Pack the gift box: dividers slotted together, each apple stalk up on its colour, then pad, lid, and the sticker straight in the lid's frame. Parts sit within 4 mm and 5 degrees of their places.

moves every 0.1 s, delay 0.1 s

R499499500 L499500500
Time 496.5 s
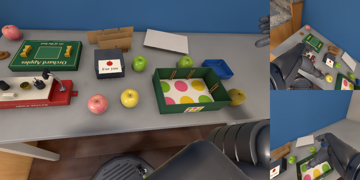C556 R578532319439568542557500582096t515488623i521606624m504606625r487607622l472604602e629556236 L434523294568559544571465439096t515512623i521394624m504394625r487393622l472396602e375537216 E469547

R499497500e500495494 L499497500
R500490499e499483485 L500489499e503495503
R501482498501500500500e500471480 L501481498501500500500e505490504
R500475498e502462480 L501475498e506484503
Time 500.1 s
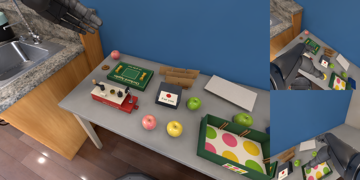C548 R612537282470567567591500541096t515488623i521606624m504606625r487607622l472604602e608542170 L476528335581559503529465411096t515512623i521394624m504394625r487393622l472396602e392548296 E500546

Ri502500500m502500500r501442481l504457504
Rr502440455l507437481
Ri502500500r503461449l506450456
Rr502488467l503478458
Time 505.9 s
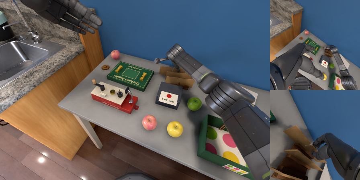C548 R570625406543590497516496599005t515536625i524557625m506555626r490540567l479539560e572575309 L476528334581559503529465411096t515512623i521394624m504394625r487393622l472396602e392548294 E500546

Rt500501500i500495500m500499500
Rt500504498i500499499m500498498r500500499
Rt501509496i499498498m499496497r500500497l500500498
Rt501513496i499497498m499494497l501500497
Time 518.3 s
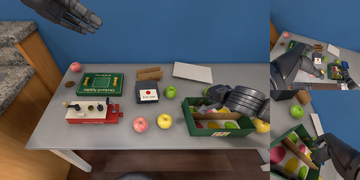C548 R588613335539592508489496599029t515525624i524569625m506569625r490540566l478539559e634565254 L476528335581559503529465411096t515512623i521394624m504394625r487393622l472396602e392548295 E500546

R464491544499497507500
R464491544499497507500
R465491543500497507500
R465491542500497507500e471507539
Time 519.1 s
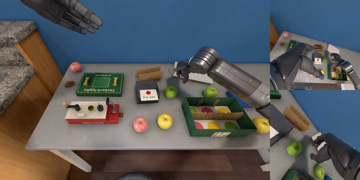C548 R559607370520598507483496598029t515525624i524569625m506569625r490541566l479539560e612576287 L476528335581559503529465411096t515512623i521394624m504394625r487393622l472396602e392548295 E500546

R465491543499497507500
R465491543500498507500
R466491542500498507500
R466492543500498507500
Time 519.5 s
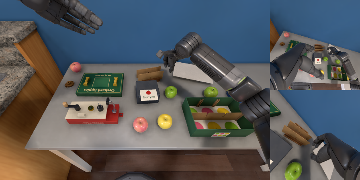C548 R544604387510599506480497598029t515525624i524569625m506569625r490541566l479539560e596575300 L476528334581559503529465411096t515512623i521394624m504394625r487393622l472396602e392548294 E500546

R466494543500497507500
R469506539501498506500
R475523532501498505500
R484534520501499503500
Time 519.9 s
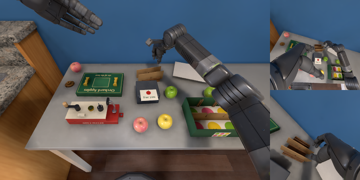C548 R532604402502600505477496597029t515525624i524569625m506569625r490541566l479539560e576570310 L476528334581559503529465411096t515512623i521394624m504394625r487393622l472396602e392548294 E500546

R494534509501500502500
R501525502
R503513499
hold
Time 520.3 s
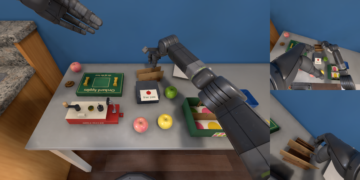C548 R527617408499600505476495597029t515525624i524569625m506569625r490541566l479539560e567573310 L476528334581559503529465411096t515512623i521394624m504394625r487393622l472396602e392548294 E500546

hold
hold
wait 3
R502499498
hold
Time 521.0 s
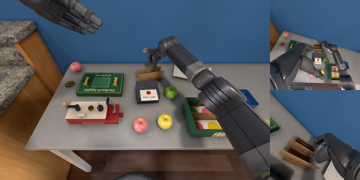C548 R527617408499600505476495597029t515525624i524569625m506569625r490541566l479539560e567574310 L476528334581559503529465411096t515512623i521394624m504394625r487393622l472396602e392548294 E500546

hold
hold
R500506499t500502500i500497500m500497500
R500513499t500504500i500495500m500495500
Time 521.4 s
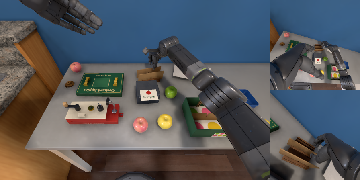C548 R528618408499600505476495597029t515525624i524569625m506569625r490541566l479539560e567574310 L476528334581559503529465411096t515512623i521394624m504394625r487393622l472396602e392548294 E500546

R500518499i500495500
R501515499500499500500t500504500i500495500m500495500
R501509498t500503500i500495500m500495500
Rt500503500i500495500m500495500
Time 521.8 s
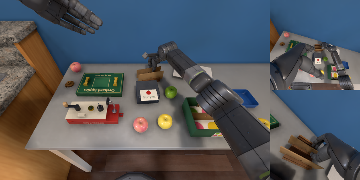C548 R528624408499600505476495597020t515529624i524564625m506564625r490541566l479539560e565576310 L476528334581559503529465411096t515512623i521394624m504394625r487393622l472396602e392548294 E500546

R500499499t500503500i500494500m500495500
Rt500503500i500494500m500495500
Rt500503500i500494500m500495500
Rt500504501i500494500m500495500
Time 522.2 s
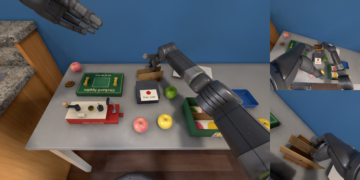C548 R528625408499600505475495597009t515533624i524556626m506557625r490541566l479539560e565576310 L476528334581559503529465411096t515512623i521394624m504394625r487393622l472396602e392548294 E500546

Ri500495500m500495500
Rt500505500m500496500
Rt500507500
Rt500505499i499496499m500499499
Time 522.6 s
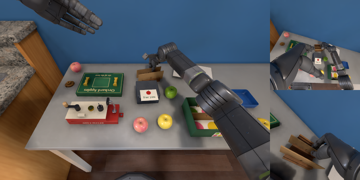C548 R528625408499600505475495597001t515536625i525552626m506552626r490541566l479539560e565576310 L476528334581559503529465411096t515512623i521394624m504394625r487393622l472396602e392548294 E500546

Rt501508497i498494498m500497498r500500498l500500498
Rt501512495i497492497m499494496r500500497
Rl501500497
R501492498t501513496i498492497m499494497r500500497
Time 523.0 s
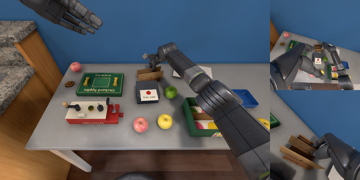C548 R528625408499600505476495597000t515537625i524551626m506551625r490541564l479539558e565576310 L476528334581559503529465411096t515512623i521394624m504394625r487393622l472396602e392548294 E500546

R501479498r500500497l501500498e505490503
R502464497l500500498e511484503
R505452494500498500500m500495498r500500497l500500498
R511452486500493500500
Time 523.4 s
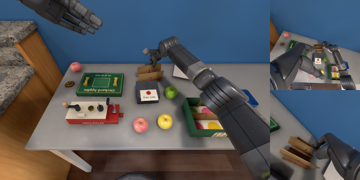C548 R528615407499600505475495597000t515537625i524550626m506551625r491540561l479539555e568573310 L476528334581559503529465411096t515512623i521394624m504394625r487393622l472396602e392548294 E500546

R519460475500488500500r500500497l500501498
R526473465500484500500
R530483461500481500500
R531489460500480500500m500494497r499501498l500501498
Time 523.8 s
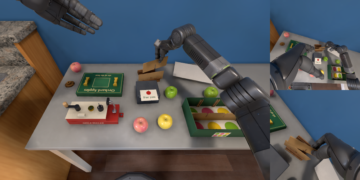C548 R535601397499600506459494591000t515537625i524550626m506552625r491540558l479540553e582571307 L476528334581559503529465411096t515512623i521394624m504394625r487393622l472396602e392548294 E500546

R530491460500480500500
R529491460500480500500
R530491459500480500500r500502499l500501499
R530491459500480499500
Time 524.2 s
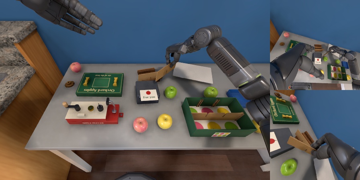C548 R547597382498600506436494576000t515537625i524550626m507551625r490541557l478541551e599574298 L476528334581559503529465411096t515512623i521394624m504394625r487393622l472396602e392548294 E500546

R530490460500480499500e532496475
R529490460500480500500
R529491460500480500500
R529491461500480500500
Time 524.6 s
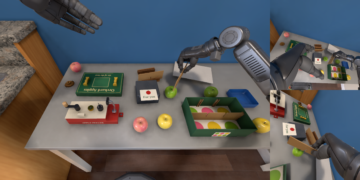C548 R559593366497600507417494556000t515537625i524550626m507551625r490543556l478542551e613573288 L476528334581559503529465411096t515512623i521394624m504394625r487393622l472396602e392548295 E500546

R529491461500480500500
R529491460500480500500
R529490460500480500500
R529491460500480500500
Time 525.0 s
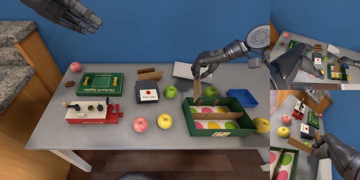C548 R571590350496600507405494531000t515537625i524550626m507551625r490543556l478542551e622572277 L476528334581559503529465411096t515512623i521394624m504394625r487393622l472396602e392548295 E500546

R529493461500481499500t503513496
R527504463500482499500
R522522469500485500500
R515534479499490500500
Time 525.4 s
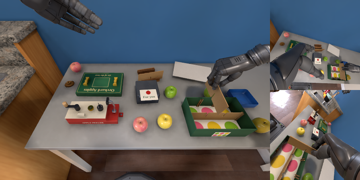C548 R582590335495600506400495506000t515537625i524550626m507551625r490543556l478542551e628569267 L476528335581559503529465411096t515512623i521394624m504394625r487393622l472396602e392548295 E500546

R507533490500495500500e504503487
R501523497e502502493
R499511500
hold
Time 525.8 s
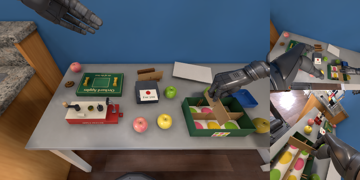C548 R585602332494600506400495500000t515537625i524550626m507551625r490543556l478542551e631570261 L476528335581559503529465411096t515512623i521394624m504394625r487393622l472396602e392548295 E500546

hold
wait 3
R498498499
hold
hold
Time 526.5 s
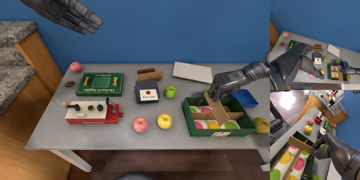C548 R585602332495600506400495500000t515537625i524550626m507551625r490543556l478542551e631570261 L476528335581559503529465411096t515512623i521394624m504394625r487393622l472396602e392548295 E500546

hold
R498501500500502499500
R498503500500503499500
R498504499500504499500
R498504499500504499500
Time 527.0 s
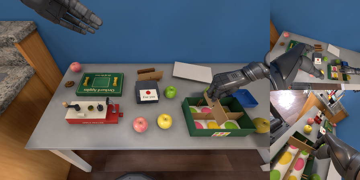C548 R584603332496600506400495502000t515537625i524550626m507551625r490543556l478542551e631570260 L476528335581559503529465411096t515512623i521394624m504394625r487393622l472396602e392548295 E500546

R498505499
R499505499
R499504500
R500504499t502514495i498494498
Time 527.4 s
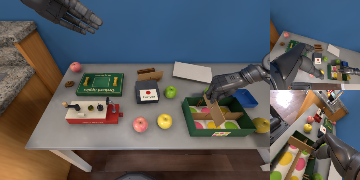C548 R584605332497600506400496505000t515537625i524550626m507551625r490543556l478542551e631571259 L476528335581559503529465411096t515512623i521394624m504394625r487393622l472396602e392548295 E500546

R499503498
R499501497
R499500498499500500500
R499501500497500500500
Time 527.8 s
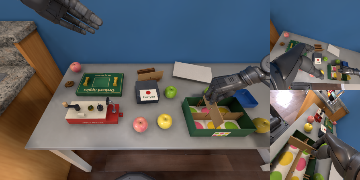C548 R584607332497600506400496505000t515538625i524550626m507551625r490543556l478542551e631571259 L476528335581559503529465411096t515512623i521394624m504394625r487393622l472396602e392548295 E500546

R499503502496500500500
R499503502496500500500
R500503502
R499504501
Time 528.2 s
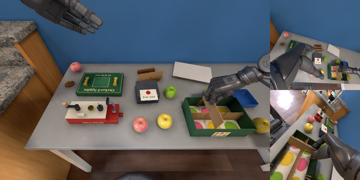C548 R584608332496600501400496506000t515538625i524550626m507551625r490543556l478542551e630572261 L476528335581559503529465411096t515512623i521394624m504394625r487393622l472396602e392548295 E500546

R499505500
R499507499
R500508499
R500508499
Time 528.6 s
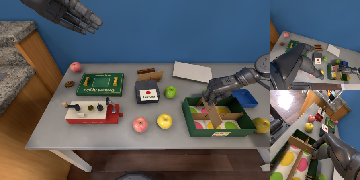C548 R584611333496600501400496506000t515538625i524550626m507551625r490543556l478542551e630573261 L476528335581559503529465411096t515512623i521394624m504394625r487393622l472396602e392548295 E500546

R499505499
R499501499
hold
hold
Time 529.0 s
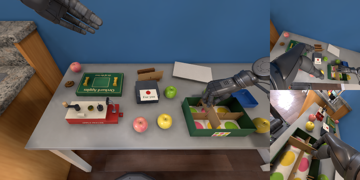C548 R584613332496600501400496506000t515538625i524550626m507551625r490543556l478542551e629574261 L476528335581559503529465411096t515512623i521394624m504394625r487393622l472396602e392548295 E500546

R500505499
R500513499499500500500
R500518499
R500518499
R499516499
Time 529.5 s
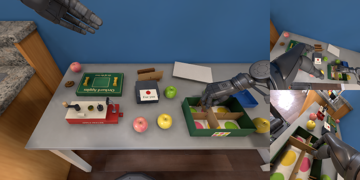C548 R584618332496600500400496506000t515538625i524550626m507551625r490543556l478542551e629576261 L476528335581559503529465411096t515512623i521394624m504394625r487393622l472396602e392548295 E500546

R499514499
R499511499
R500509499
R499505499
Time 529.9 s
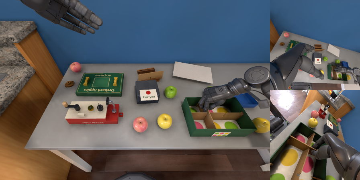C548 R584624332496600500400496506000t515538625i524550626m507551625r490543556l478542551e628578261 L476528335581559503529465411096t515512623i521394624m504394625r487393622l472396602e392548295 E500546

hold
hold
R500499499
hold
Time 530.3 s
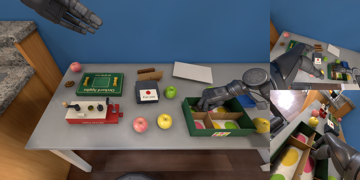C548 R584626332496600500400496506000t515538625i524550626m507551625r490543556l478542551e628578261 L476528335581559503529465411096t515512623i521394624m504394625r487393622l472396602e392548295 E500546

Rt501507498i499497499m499497498
R499498499t501500500i500501500m500499500
Rt500499500m500501500
R499497499t500499500i500503501m500502500
R500491500t500499500m500503500
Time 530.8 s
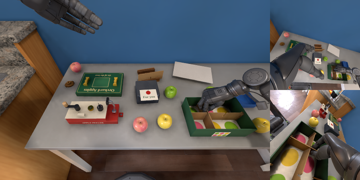C548 R584626332496600500400496506001t515535625i524550626m507552625r490543556l478542551e628578260 L476528335581559503529465411096t515512623i521394624m504394625r487393622l472396602e392548295 E500546

R500479500t500498500i501508502m500503500
R500471499t500493499i500512500m500509500r500500503l500498503
R499469499t500493499i500512499m500510500r500499504l500499503
R499476499t500496499i499508499r500498507l501498506
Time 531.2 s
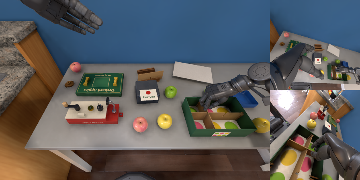C548 R584619332496600500400497506009t515533625i524557627m506556625r490543557l478542551e629576261 L476528335581559503529465411096t515512623i521394624m504394625r487393622l472396602e392548295 E500546

R499487499t500499500i500504499l500500504
R499496499499500500500r500500503l500500503
Rr500500502l500500502
Rr500500502
